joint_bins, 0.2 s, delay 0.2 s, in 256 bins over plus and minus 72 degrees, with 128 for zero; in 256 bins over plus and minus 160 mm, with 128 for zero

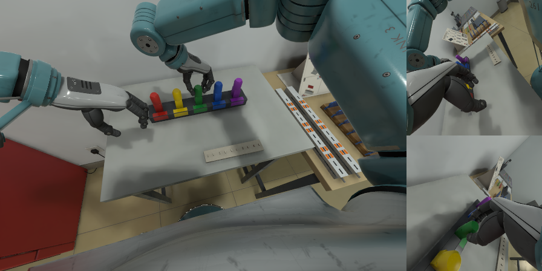R joints 122 2 -115 77 96 -103 151, 554 -91 92, 0 1 -100, 12 -99 -1, 24, tips 8 26 124, 25 65 125, 7 67 126. L joints 121 57 -95 131 104 -54 -1, 402 111 153, 0 0 -100, -25 97 0, 45, tips 15 -17 124, 23 -77 125, 6 -77 125. Torso joints 188. Base. Camera 186 -16 423, 48 -12 -87, -25 -97 0

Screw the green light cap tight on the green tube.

130 129 129 129 129 126 127 117 131 120 128 127 137 128 128 135 128 128 128 128 128 128 128 128 120 128 128 128 128 128 128 128 128 128 128 128 128 128
